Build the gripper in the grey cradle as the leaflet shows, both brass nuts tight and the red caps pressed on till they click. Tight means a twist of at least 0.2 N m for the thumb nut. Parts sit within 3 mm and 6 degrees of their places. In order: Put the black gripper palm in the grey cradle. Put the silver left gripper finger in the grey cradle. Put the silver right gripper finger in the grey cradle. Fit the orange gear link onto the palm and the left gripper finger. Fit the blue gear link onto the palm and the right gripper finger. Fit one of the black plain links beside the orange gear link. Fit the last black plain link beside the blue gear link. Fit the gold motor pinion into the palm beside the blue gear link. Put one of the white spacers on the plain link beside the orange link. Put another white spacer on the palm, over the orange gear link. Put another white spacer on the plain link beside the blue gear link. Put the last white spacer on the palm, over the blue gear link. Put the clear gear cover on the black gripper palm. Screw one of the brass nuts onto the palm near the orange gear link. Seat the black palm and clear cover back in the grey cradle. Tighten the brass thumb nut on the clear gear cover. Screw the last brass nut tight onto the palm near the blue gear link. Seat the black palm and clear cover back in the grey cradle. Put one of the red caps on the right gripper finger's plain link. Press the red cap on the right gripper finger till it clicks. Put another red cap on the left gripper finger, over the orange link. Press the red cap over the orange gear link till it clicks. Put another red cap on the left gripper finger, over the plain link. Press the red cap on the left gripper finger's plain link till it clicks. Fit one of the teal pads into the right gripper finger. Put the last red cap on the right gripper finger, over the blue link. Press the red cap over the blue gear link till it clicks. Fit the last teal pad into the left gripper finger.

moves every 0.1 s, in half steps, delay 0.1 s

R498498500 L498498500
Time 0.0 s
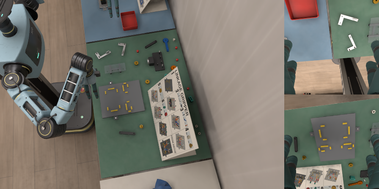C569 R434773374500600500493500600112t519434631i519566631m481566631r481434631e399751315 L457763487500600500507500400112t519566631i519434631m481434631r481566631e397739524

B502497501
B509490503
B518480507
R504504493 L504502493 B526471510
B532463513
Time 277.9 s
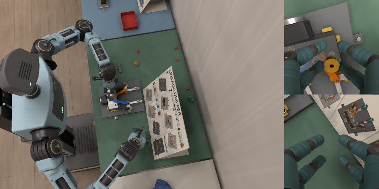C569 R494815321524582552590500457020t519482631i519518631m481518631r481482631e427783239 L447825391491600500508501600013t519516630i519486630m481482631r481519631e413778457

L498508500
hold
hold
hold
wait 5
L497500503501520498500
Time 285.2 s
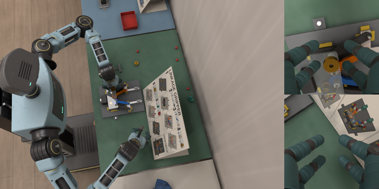C569 R494815321524582552590500457020t519482631i519518631m481518631r481482631e426783239 L451827395499600508599500510035t519526631i519474631m481474631r481526631e415771458

L479500491500340500500
L482500486500340500500
L486500483500340502500
L491500482500338502500
L495500481500346500500e491522496
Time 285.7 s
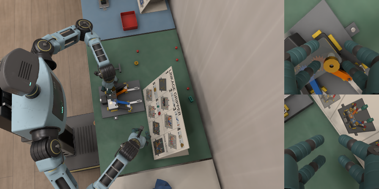C569 R494815321524582552590500457020t519482631i519518631m481518631r481482631e426783239 L447827393493600504546500589035t519526631i519474631m481474631r481525631e414777457

L497500486500388500500
L498498492500436500500
L497498497
hold
hold
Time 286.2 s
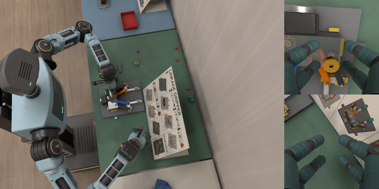C569 R494815321524582552590500457020t519482631i519518631m481518631r481482631e426783239 L447827390491600498477500597035t519526631i519474631m481474631r481525631e413780456

L498500500
Lt500493500i500506500m500506500r500494500
Lt500497500i500502500m500502500r500497500
Lt500494498i500509498m500509498r500491498
Lt500494500i500505500m500505500r500494500
Lt500495500
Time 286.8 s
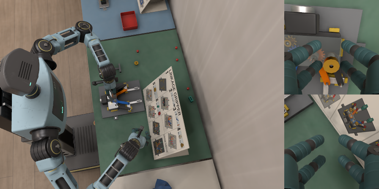C569 R494815321524582552590500457020t519482631i519518631m481518631r481482631e426783239 L447827390491600498477500597028t519522631i519477631m481477631r481522631e412780456

L498498500498502499500t500497501i500503501m500498501r500501501
L498498500498508500500i500502500m500501500r500499500
L497500503500524500500t500496498i500507498m500509497r500491497
L498500507500546500500t500491496i500513495m500516494r500483494
L499500513500582500500t500489495i500517492m500520492r500479491
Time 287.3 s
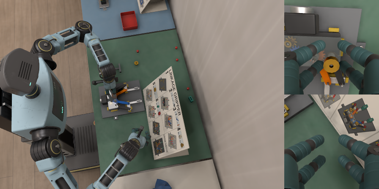C569 R494815321524582552590500457020t519482631i519518631m481518631r481482631e426783239 L447827390491600498481500598015t519515631i519484631m481481631r481519631e412780457

L502500516500618500500i500513494
L504500517500642500500i500506497
L509498518500654500500t500497499r500481492
L512498516500660500500m500518493
L515498513500662500500t500498499i500504498
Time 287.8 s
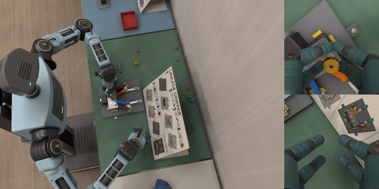C569 R493815321524582552590500457020t519482631i519518631m481518631r481482631e427783239 L447827393492600504544500590000t519508627i519495626m481482631r481517631e414777457

L516498508500662500500r500482492
L520498505500662498500i500503498m500517493
L518500500500662498500i500503499r500482493e508470506
L519500495500660498500i500504498m500518493r500481492
L516498490500660500500t500497499
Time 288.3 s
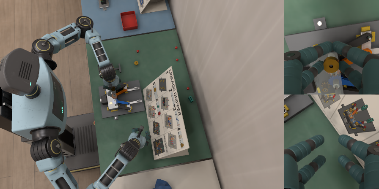C569 R494815321524582552590500457020t519482631i519518631m481518631r481482631e426783239 L452827395500600508599501490000t519508627i519495626m481482631r481517631e416772458

L515498486500662500500i500505498
L510498483500662498500
L508500482500662498500
L503498481500662498500t500498499i500504498
L499500480500662498500i500503498m500517493r500482493
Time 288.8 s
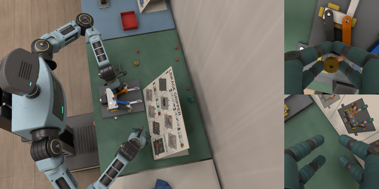C569 R494815321524582552590500457020t519482631i519518631m481518631r481482631e426783239 L455827393508600503536500407000t519508627i519495626m481482631r481517631e417767459

L493498481500660500500r500483493
L489500482500660500500
L486500483498660500500r500482493e503482503
L483498488498662500500i500504498m500518493e504480501
L479498491498662500500r500481492e503480503
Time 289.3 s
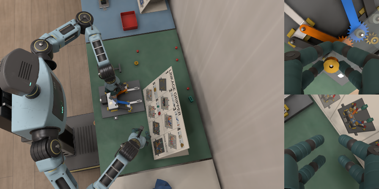C569 R494815320524582552590500457020t519482631i519518631m481518631r481482631e426783239 L454827388506600495433501426000t519508627i519495626m481482631r481517631e417764459

L478498495498662500500t500497499i500505498
L477500499500662500500
L478500503500654500500i500504498
L483500504500612500500t500498499
L491498504500564500500m500517493r500482492
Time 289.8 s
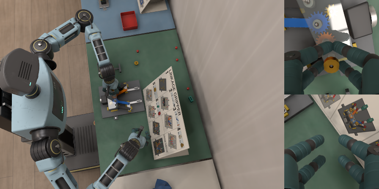C569 R493815321524582552590500457020t519482631i519518631m481518631r481482631e426783239 L450827387498600492404501526000t519508627i519495626m481482631r481517631e418761460

Li500503499r500482493
L498500500500510500500m500516494r500483493
Lm500517494r500482493
hold
hold
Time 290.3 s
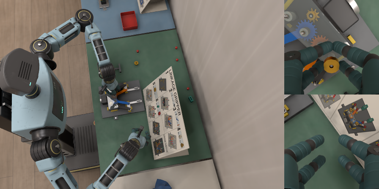C569 R493815321524582552590500457020t519482631i519518631m481518631r481482631e427783239 L449827388496600493415501552000t519508627i519495627m481482631r481518631e418761460

Lt500499500m500516494r500483493
Lt500503501i500498501m500511496r500488496
Lt500511503i500488503m500500499r500499499
Lt500516503i500481504m500493500r500507500
Lt500514502i500482503m500492500r500508500
Lm500492501r500507500
Lm500496500r500503500
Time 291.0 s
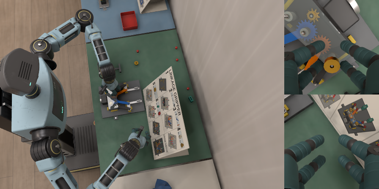C569 R494815321524582552590500457020t519482631i519518631m481518631r481482631e427783239 L449827387496600493415501552026t519522631i519480630m481478631r481523631e418761460

L496498501i500498501m500499500
hold
hold
L498498500500496500500
L502500500500480500500
L504500499500458500500
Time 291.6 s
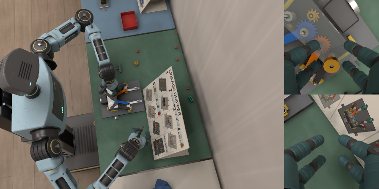C569 R494815321524582552590500457020t519482631i519518631m481518631r481482631e426783239 L449827388496600493414500551034t519525631i519475631m481474631r481526631e418761460

L510500498500422500500
L514498497500390500500
L516498500500368500500
L515500503500356500500e498506500
L516500506500352498500
